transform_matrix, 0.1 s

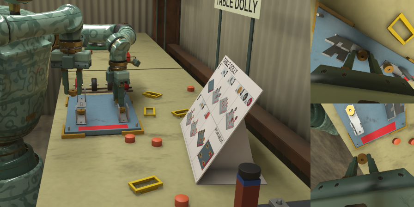R 482 -193 158, 0 0 -100, 95 31 0, 28. L 502 94 41, 1 1 -100, 72 -69 0, 38. Base. Camera 1071 -1131 495, -31 89 -33, 94 33 2
right matrix: -0.313 0.950 0.000 0.482 0.950 0.313 -0.004 -0.193 -0.004 -0.001 -1.000 0.158; gripper: 0.028
left matrix: 0.694 0.720 0.005 0.502 0.720 -0.694 0.006 0.094 0.008 0.000 -1.000 0.041; gripper: 0.038
base: 0.000 0.000 0.000

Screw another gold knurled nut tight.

right matrix: -0.313 0.950 0.001 0.482 0.950 0.313 -0.004 -0.193 -0.004 -0.001 -1.000 0.158; gripper: 0.000
left matrix: 0.275 0.961 0.001 0.502 0.961 -0.275 0.008 0.094 0.008 -0.001 -1.000 0.041
